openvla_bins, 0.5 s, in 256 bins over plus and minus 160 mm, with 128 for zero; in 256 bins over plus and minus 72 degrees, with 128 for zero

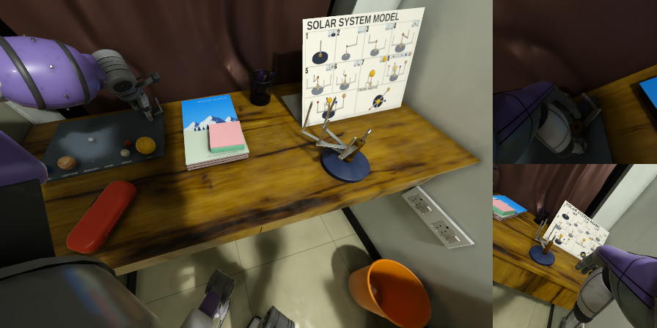R 431 123 179, -2 34 94, -9 -94 34, 96, tips 15 -12 123, 21 106 124, 4 106 125, -13 107 122. L -349 -179 608, 0 57 82, 54 69 -48, 33, tips 15 -23 124, 24 -71 126, 7 -71 126, -10 -40 66. Base. Head 30 55. Camera 418, 0 -57 -82

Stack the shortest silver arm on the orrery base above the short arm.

128 128 128 128 128 128 255 128 128 128 128 128 128 128 128 128 128 128 128 129 127 129 128 111 104 88 128 128 128 128 128 128 128 128 128 128 128 128 128 128 128 128 128
